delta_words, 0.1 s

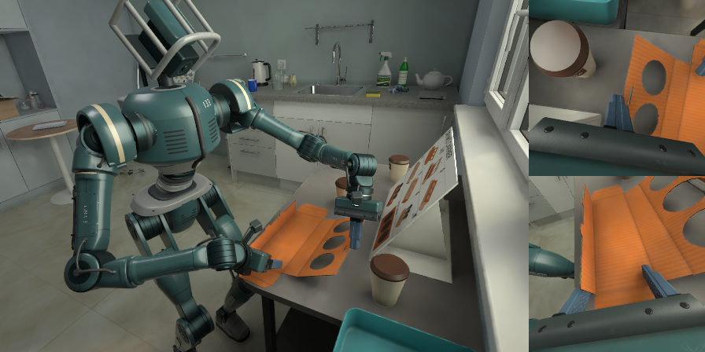R -32 573 643, 42 65 63, 84 -2 -54, 85. L 211 510 611, -12 92 -38, -83 12 54, 0. Base. Camera 589, -2 44 90, 100 5 0

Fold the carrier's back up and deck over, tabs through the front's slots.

R right 1 down 17 near 2 tipnear 1 cw 1 tipleft 2 close 1 L left 24 up 33 away 15 tipaway 3 tipleft 9 B500500500
